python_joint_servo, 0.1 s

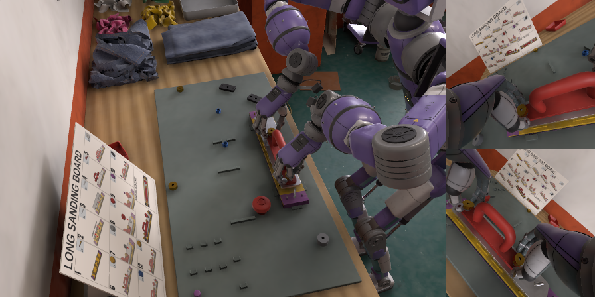R joints 134 35 -122 135 41 -66 100, 428 -52 67, 0 0 -100, 96 26 0, 34, tips 14 22 124, 23 71 125, 6 71 126, -10 42 61. L joints 128 44 -117 138 44 -86 118, 427 131 67, 0 -1 -100, -96 -28 0, 33, tips 15 -23 124, 24 -71 126, 6 -71 125, -11 -42 61. Torso joints 392. Base. Camera 695 856 915, -9 -71 -70, -98 19 -7
right.servo_j([2.341, 0.618, -2.135, 2.352, 0.715, -1.151, 1.746])
right.gripper.move(0.034)
right.move_thumb(0.014, 0.022, 0.124)
right.move_index(0.023, 0.071, 0.125)
right.move_middle(0.006, 0.071, 0.126)
right.move_ring(-0.010, 0.042, 0.061)
left.servo_j([2.242, 0.769, -2.043, 2.409, 0.775, -1.509, 2.052])
left.gripper.move(0.033)
left.move_thumb(0.015, -0.023, 0.124)
left.move_index(0.024, -0.071, 0.126)
left.move_middle(0.006, -0.071, 0.125)
left.move_ring(-0.011, -0.042, 0.061)
torso.move(0.392)
base.move(0.000, 0.000, 0.000)

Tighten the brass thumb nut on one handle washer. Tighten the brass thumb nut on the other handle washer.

right.servo_j([2.349, 0.637, -2.143, 2.351, 0.711, -1.099, 1.684])
right.move_middle(0.006, 0.072, 0.126)
right.move_ring(-0.010, 0.041, 0.066)
left.servo_j([2.235, 0.744, -2.031, 2.400, 0.801, -1.549, 2.089])
left.gripper.move(0.034)
left.move_ring(-0.010, -0.041, 0.064)
